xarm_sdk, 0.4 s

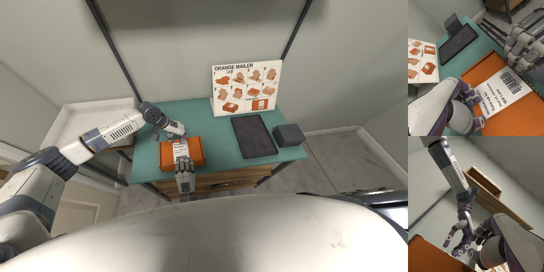R 366 59 963, 97 2 -23, 23 1 97, 14, tips 15 32 124, 21 62 125, 4 61 126, -12 62 122, -27 64 109. L 489 75 944, 0 18 -98, -4 98 18, 27, tips 15 -26 125, 21 -67 126, 4 -68 126, -12 -67 121, -27 -69 109. Base. Head -9 57. Camera 114 -11 1543, 54 -8 -84, -15 -99 0
right.set_servo_cartesian([366.3, 59.0, 963.2, 103.4, 0.1, 91.3])
right.set_gripper_position(126)
right.move_thumb(15.0, 32.2, 124.0)
right.move_index(21.0, 61.6, 125.4)
right.move_middle(4.3, 61.4, 125.8)
right.move_ring(-12.3, 61.9, 121.7)
right.move_little(-27.5, 64.0, 109.4)
left.set_servo_cartesian([488.8, 74.8, 944.0, 169.4, 0.2, -177.7])
left.set_gripper_position(235)
left.move_thumb(15.4, -26.2, 124.6)
left.move_index(21.1, -67.4, 125.8)
left.move_middle(3.6, -68.1, 126.1)
left.move_ring(-12.5, -67.4, 121.4)
left.move_little(-27.2, -69.1, 109.3)
base.move(0.0, 0.0, 0.0)
head.move(-8.6, 57.3)

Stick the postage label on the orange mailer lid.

right.set_servo_cartesian([373.7, 59.3, 962.3, 118.6, 0.1, 91.3])
right.set_gripper_position(125)
right.move_thumb(15.1, 32.2, 123.9)
right.move_index(21.0, 62.2, 125.2)
right.move_middle(4.3, 61.3, 125.8)
right.move_ring(-12.3, 62.0, 121.7)
right.move_little(-27.3, 63.2, 109.4)
left.set_servo_cartesian([490.9, 80.9, 928.6, 167.8, 0.0, -177.4])
left.set_gripper_position(302)
left.move_thumb(15.3, -25.8, 124.7)
left.move_index(20.2, -79.8, 127.7)
left.move_middle(4.6, -70.6, 127.1)
left.move_ring(-12.4, -67.8, 121.4)
left.move_little(-27.3, -69.3, 109.3)
